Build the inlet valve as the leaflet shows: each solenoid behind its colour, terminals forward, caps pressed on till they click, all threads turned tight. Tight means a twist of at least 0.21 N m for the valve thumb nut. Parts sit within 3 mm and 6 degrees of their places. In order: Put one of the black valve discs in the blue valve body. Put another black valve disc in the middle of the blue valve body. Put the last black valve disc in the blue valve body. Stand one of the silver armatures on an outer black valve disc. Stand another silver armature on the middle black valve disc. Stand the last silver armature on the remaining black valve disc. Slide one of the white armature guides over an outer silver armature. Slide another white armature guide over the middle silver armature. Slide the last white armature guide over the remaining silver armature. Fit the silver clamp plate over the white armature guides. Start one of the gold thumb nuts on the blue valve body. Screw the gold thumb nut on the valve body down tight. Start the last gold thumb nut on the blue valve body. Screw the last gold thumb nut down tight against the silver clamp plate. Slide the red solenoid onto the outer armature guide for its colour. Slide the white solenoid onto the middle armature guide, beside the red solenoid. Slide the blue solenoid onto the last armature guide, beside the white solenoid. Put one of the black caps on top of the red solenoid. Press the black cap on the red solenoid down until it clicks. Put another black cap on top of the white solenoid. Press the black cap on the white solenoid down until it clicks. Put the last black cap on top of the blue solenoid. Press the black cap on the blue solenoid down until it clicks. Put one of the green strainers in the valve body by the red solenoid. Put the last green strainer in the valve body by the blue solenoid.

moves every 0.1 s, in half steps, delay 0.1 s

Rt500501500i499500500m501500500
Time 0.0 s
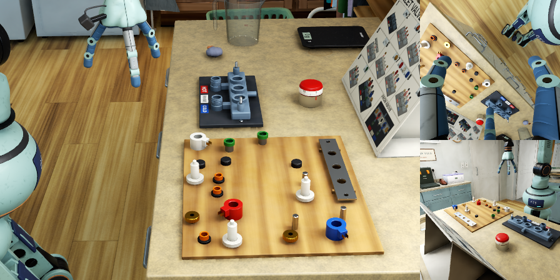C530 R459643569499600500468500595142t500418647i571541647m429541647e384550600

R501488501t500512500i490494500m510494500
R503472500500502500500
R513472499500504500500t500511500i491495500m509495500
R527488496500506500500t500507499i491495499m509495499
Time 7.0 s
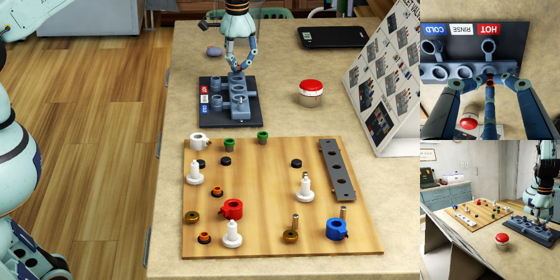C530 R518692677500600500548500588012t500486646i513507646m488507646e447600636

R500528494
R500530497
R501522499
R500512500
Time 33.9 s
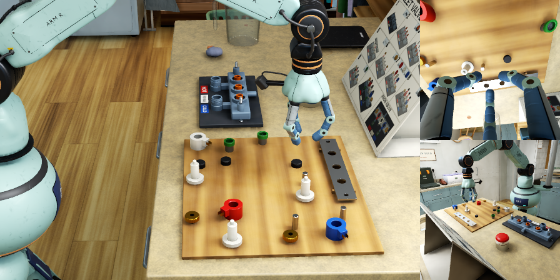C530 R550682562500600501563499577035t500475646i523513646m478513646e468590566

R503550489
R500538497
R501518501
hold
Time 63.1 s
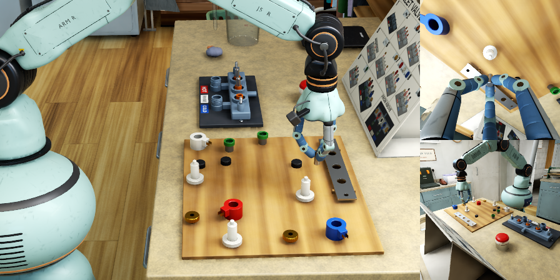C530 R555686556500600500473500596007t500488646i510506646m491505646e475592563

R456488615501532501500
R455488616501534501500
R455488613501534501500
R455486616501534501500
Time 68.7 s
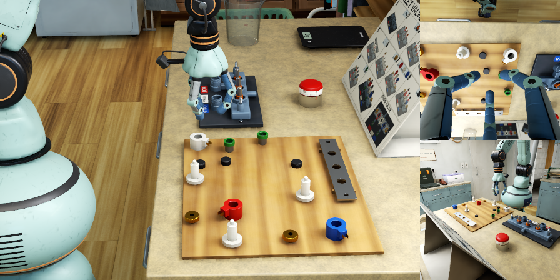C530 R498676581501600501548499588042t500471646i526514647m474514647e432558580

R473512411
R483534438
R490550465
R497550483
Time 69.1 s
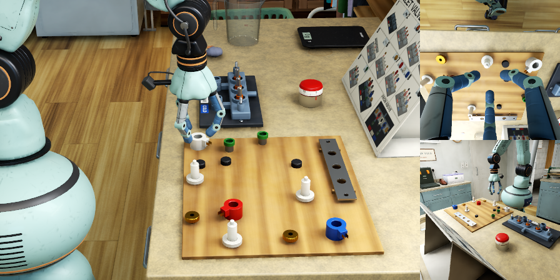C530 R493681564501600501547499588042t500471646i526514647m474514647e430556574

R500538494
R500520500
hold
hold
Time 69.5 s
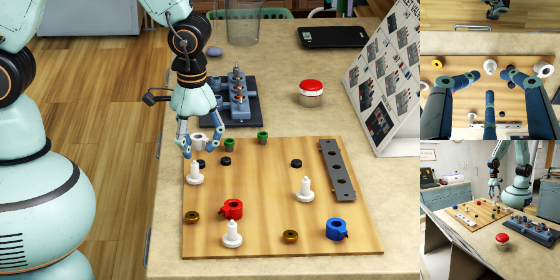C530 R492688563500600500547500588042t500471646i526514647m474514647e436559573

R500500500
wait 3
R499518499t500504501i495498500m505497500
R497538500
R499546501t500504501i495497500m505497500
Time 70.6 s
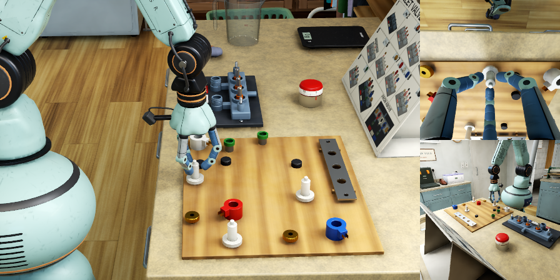C530 R492699563500600500547500588025t500480647i518510647m482510647e444563573

Rt500506500i495497500m506497500
Rt500506499i495497499m506497499
Rt500506499i494497499m506497499
Rt500504498i495497497m505497497
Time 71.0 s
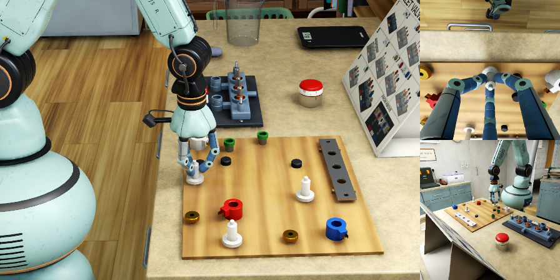C530 R492700563500600500547500588015t500485647i515508647m487508648e446564573

Rt500507496i490494494m510494494
R500498500t500511494i485491491m515491490
R500482500
R500464503i485493492m514492492
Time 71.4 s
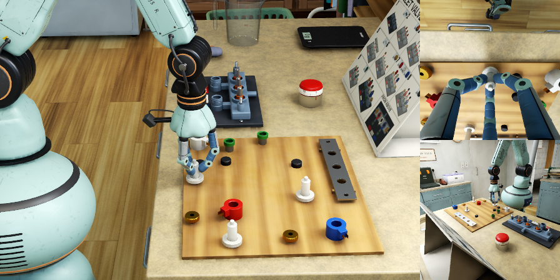C530 R492699563500600500547500588013t500486646i514507647m488507646e446564573

R503446517
R509438537
R516444569
R524458598
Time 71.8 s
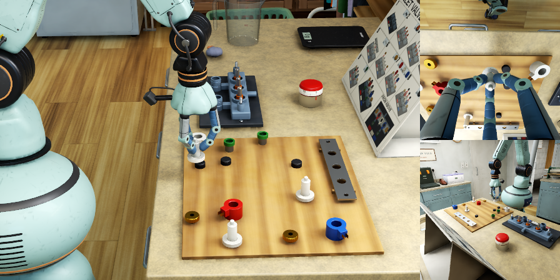C530 R493687569501600500547500588012t500486646i514507647m488506646e437559575

R528472616
R530480620501498501500
R528480622
R528480622
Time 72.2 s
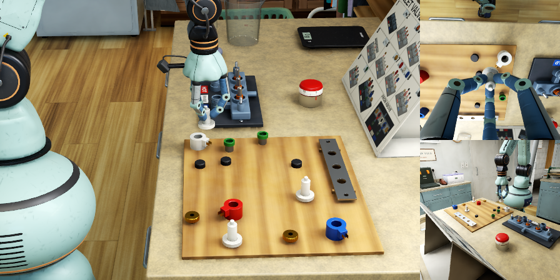C530 R499681594500600499547501588012t500486646i514507647m488506646e435560583

R530482623
R530482623
R530482620
R530482623
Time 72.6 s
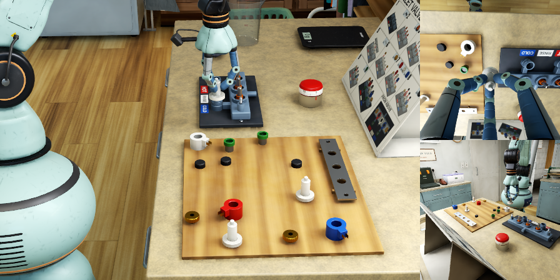C530 R505677620500600499547501588012t500486646i514507647m488506646e438564593

R530482620503498500500
R530482620
R527482620
R528484619
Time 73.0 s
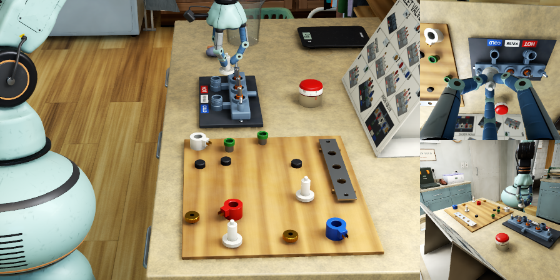C530 R512672647500600499546501589012t500486646i514507647m488506646e444572604

R528490616
R526502605
R520524579
R514544554
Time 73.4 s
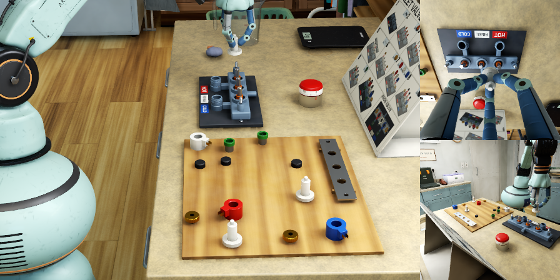C530 R517671671500600499546501589012t500486646i514507647m488506646e451587616

R507548527m514494493
R504542507
R501522499
hold
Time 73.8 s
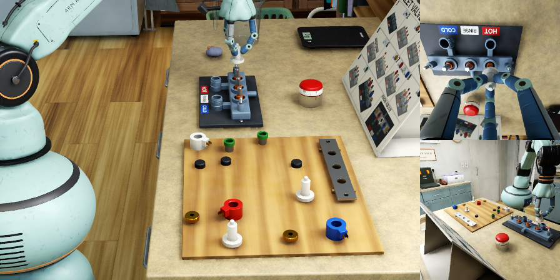C530 R519681676500600500546500589013t500486646i514507647m488507647e454596621

R500502500
hold
hold
hold
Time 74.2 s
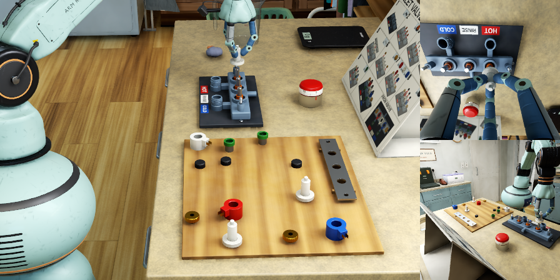C530 R519681676500600500546500589013t500486646i514507647m488507647e454597621

hold
R501512499
R501524499
R501530499
R500530500
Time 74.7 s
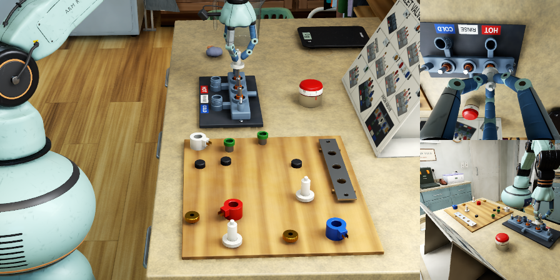C530 R519685676500600500546500589012t500486646i514507647m488507647e455597621

R500528500
R500528500
R500524500
R500518500
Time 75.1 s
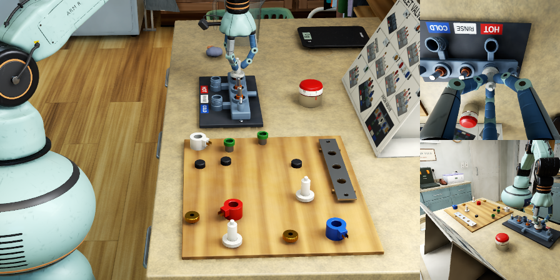C530 R519691676500600500546500589012t500486646i514507647m488507647e456600622

R500510500i484493492m514492492
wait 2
Rt500505497i492496496m507496496
Rt500501500i500499500m501500500
Rt500498500i502501500m498501500
Rt500496500i504502500m497502500
Rt500489500i509505500m491506500
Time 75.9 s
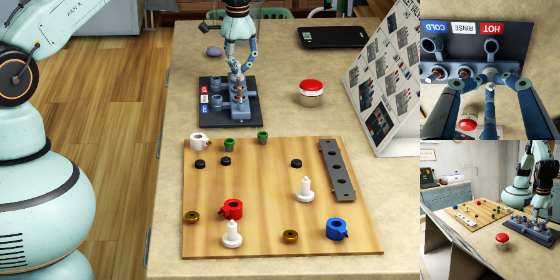C530 R519693676500600500546500589015t500485647i515508647m487508647e456601623

R500496500t500485500i512508500m486508500
R500482500t500489500i508505500m490506500
R500466500
R501446496
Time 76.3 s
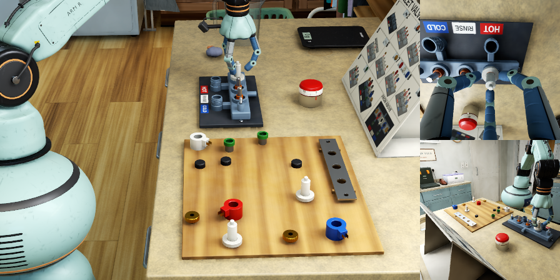C530 R519691676500600500546500589040t500472647i525514647m476514647e456600622

R503434486
R508440460
R515454431
R522470407
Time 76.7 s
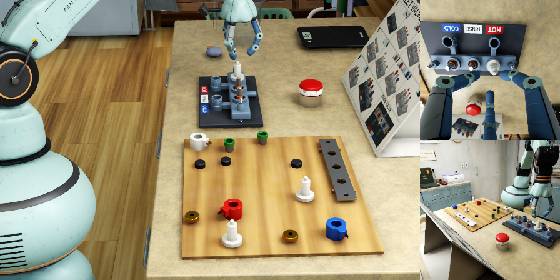C530 R520679672500600500546500589043t500471646i525515647m474515647e454593619

R525488390
R528498381
R528500381
R528500384
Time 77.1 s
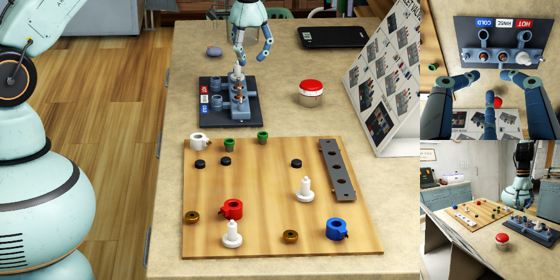C530 R525675649500600501546499589043t500471646i525515647m474515647e454583607

R528498381497502500500
R527498383
R528498381
R527500383
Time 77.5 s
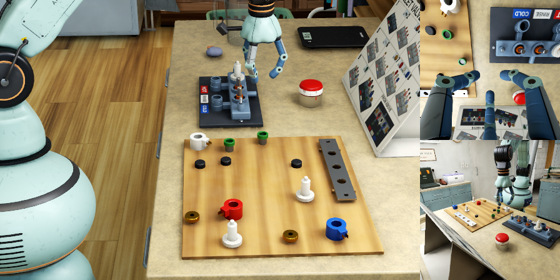C530 R531674623500600500546500589043t500471646i525515647m474515647e456578596

R528500384
R528500384500502500500
R527500383
R527500383
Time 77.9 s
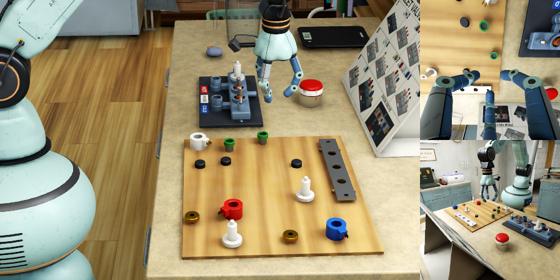C530 R538674597500600501547499588043t500471646i525515647m474515647e459576585

R527500383
R527500385
R528500384497502500500
R527508385
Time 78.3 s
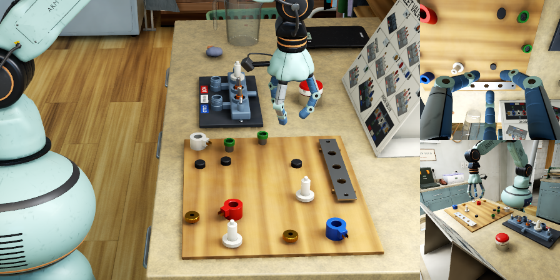C530 R544674571499600501547499588043t500471646i525515647m474515647e463578573

R524520394
R518536419
R513550448
R507550476
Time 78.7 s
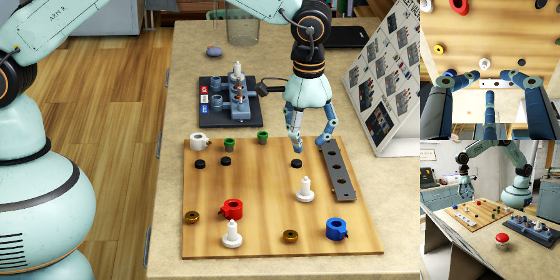C530 R549679549499600501548500588043t500471646i525515647m474515647e469584562

R503540494
R499522501
hold
hold
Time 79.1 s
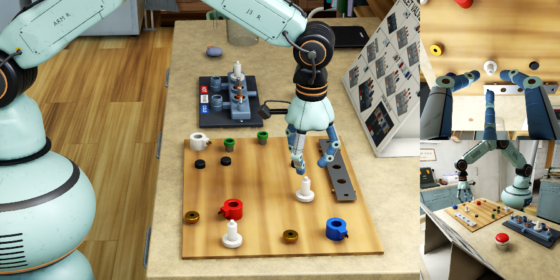C530 R550687546499600500548500588043t500471646i525515647m474515647e472588560

hold
hold
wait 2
R503520500t500505500i495497500m505497500
R503538500
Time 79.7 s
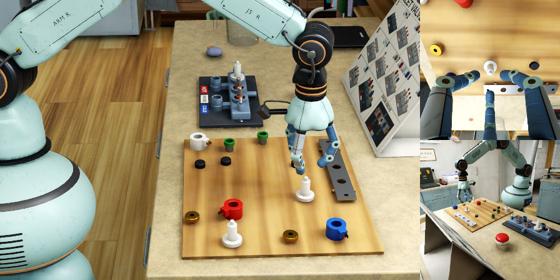C530 R550687546500600500548500588043t500471646i525515647m474515647e472587560

R501548501
R501548501t500505500i495497500m505497500
R500538500t500505500i495497500m505497500
R500524500i495497500m505497500
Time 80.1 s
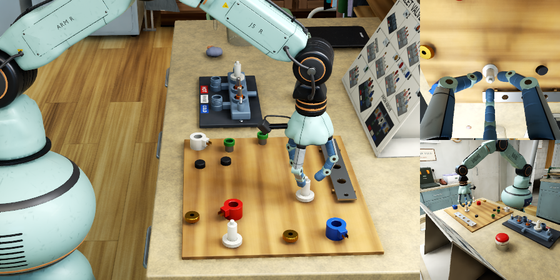C530 R550697546499600500548500588031t500476646i520512647m479512647e475592560

R500512500t500505500i495497500m505497500
R500504500t500505500i495497500m505497500
Ri495497500m505497500
Rt500505500i495497499m505497499
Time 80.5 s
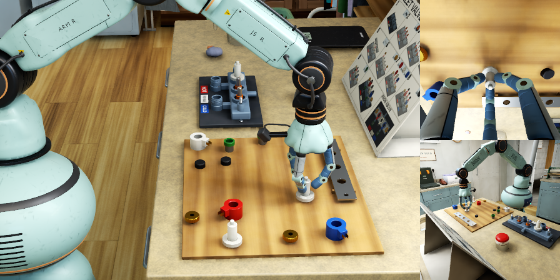C530 R550700546499600500548500588018t500482646i515508647m485509647e476593560

Rt500501499i497498498m503498498
Rt500505497i492496495m508495495
R500498500t500509495i487493492m513492492
R500484500t500511495i486492492m514492492
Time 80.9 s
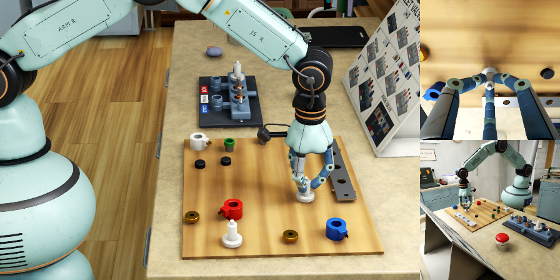C530 R550700546500600500548500588015t500484646i513507647m487507647e476593560

R500468503
R496450513i487493493
R490440530
R485444561
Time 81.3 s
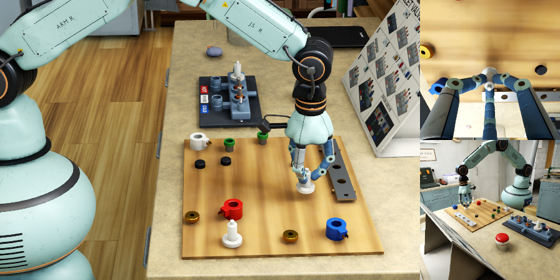C530 R550694547500600500548500588013t500485646i512507646m487507646e474590561

R478454588500500500500
R472468605
R470478612
R470482612
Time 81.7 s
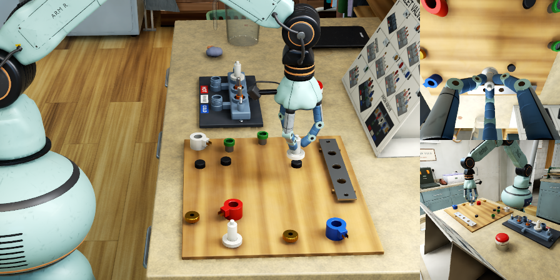C530 R545683564500600500548500588013t500485646i512507646m487507646e467581570

R469484613
R470482615
R470482612
R470482612
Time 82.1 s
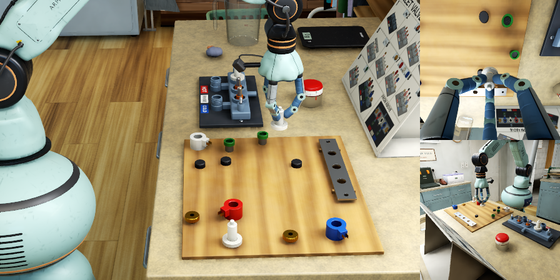C530 R538680589500600499548501588013t500485646i512507646m487507646e461577582

R470482612
R470482615503498500500
R472482613
R470482612
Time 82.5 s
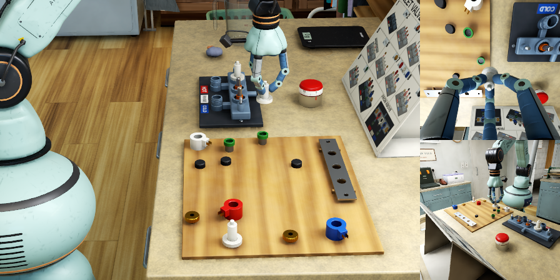C530 R532676614500600500548500588013t500485646i512507646m487507646e455576592

R470484612
R470484612
R470484609
R472492605
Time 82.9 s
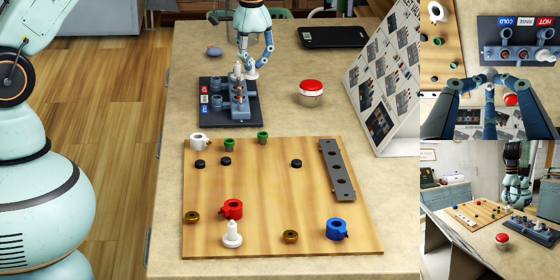C530 R525672639501600500547500588013t500485646i512507646m487507646e452578602

R476506595
R483526571i488492493m514493492
R489544542
R494546520
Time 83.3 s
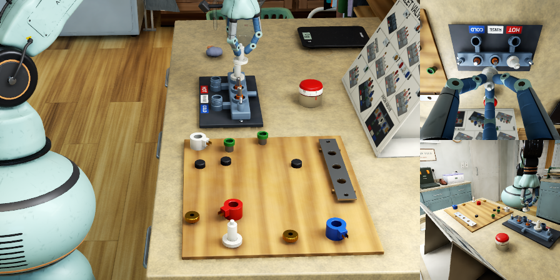C530 R520673659500600500547500588013t500485646i512507646m487507646e451584612

R499538507
R500522500
hold
hold
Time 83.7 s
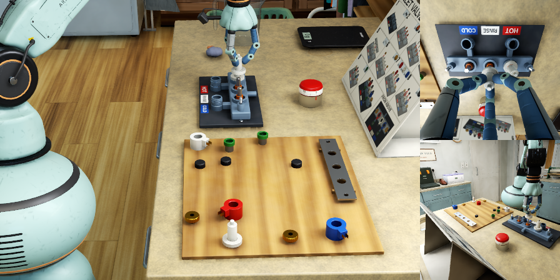C530 R519681662500600500547500588013t500485646i512506646m488507646e453587614

hold
hold
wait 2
R500512500
R500524500
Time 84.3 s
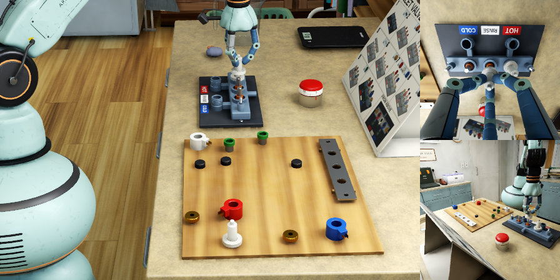C530 R519681662500600500547499588013t500485646i512506646m488507646e453587614

R500530500
R500528500
R500528500t500511495i488493494m513492493
R501528499
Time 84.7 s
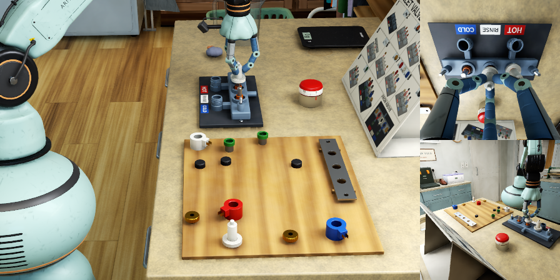C530 R519688662500600500547500588013t500485646i512506646m488507646e454589615

R500524500
R500518500
hold
Rt500510495i486493493
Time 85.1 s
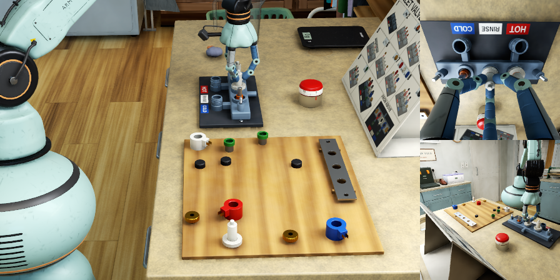C530 R519692662500600500547500588013t500486646i513507647m488507646e455591616

R500500500499500501500
hold
hold
Rt500507497i490494495m510494495
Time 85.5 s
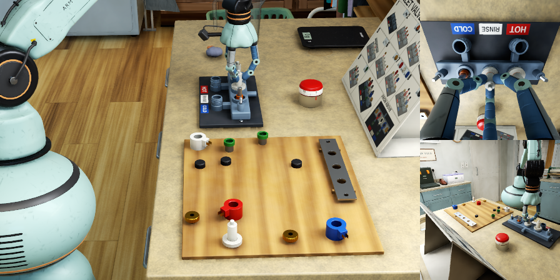C530 R519692662500600500547500588013t500486646i513507647m487507646e455592616

Rt500502499i496498498m503498498
Rt500499500i501500500m499501500
Rt500497500i503502500m497502500
Rt500495500i504502500m496502500
R500498500t500485500i513508499m487507499
R500484500t500488501i511507500m489506500
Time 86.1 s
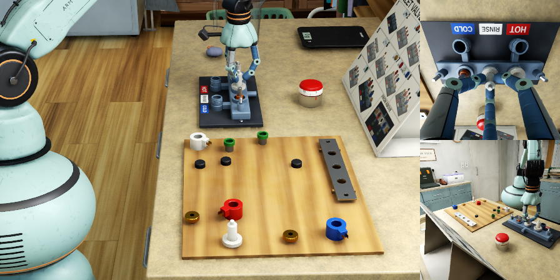C530 R519692662500600500547500588019t500482646i515508647m485509647e455592616

R501466499i508505500m492505500
R500446494t500498500
R499434482
R497440452
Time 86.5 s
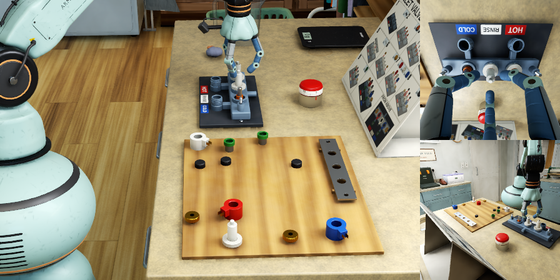C530 R519685661500600500547500588042t500471647i525515647m475515646e454588615

R496454422
R494472398
R493488383
R493498377
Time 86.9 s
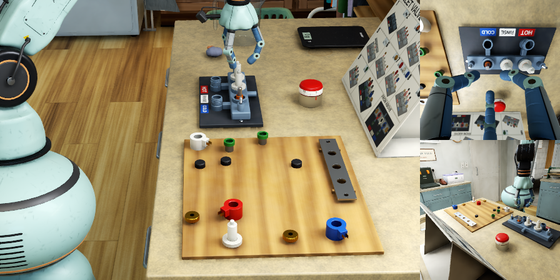C530 R518675645500600500547500588042t500471646i525515647m475515646e449577605

R494500378
R494500378
R494500376
R493500377497502500500
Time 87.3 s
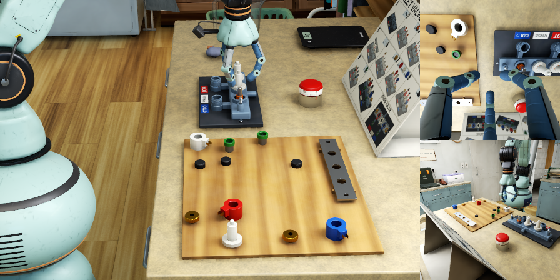C530 R517675618500600501547500588042t500471646i525515647m475515646e445568593

R493500377
R493500377
R494500376
R496500377
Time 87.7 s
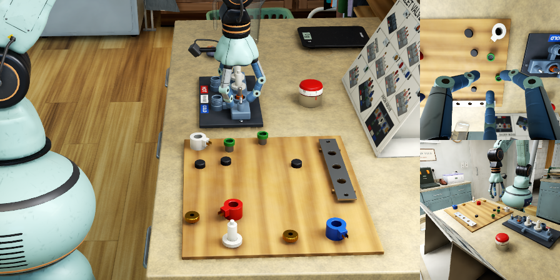C530 R515674591500600500548500588042t500471646i525515647m475515646e443564583

R494500376
R493500377
R493500377499502499500
R496500377
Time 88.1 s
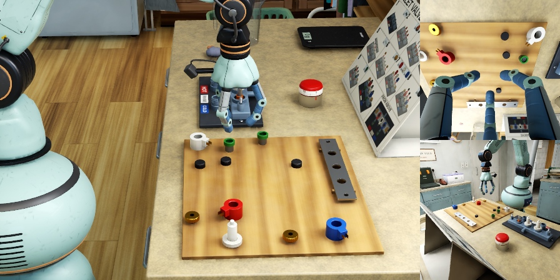C530 R514674564500600501548500588042t500471646i525515647m475515646e443562572

R496500377
R496500377
R494500376
R493508380
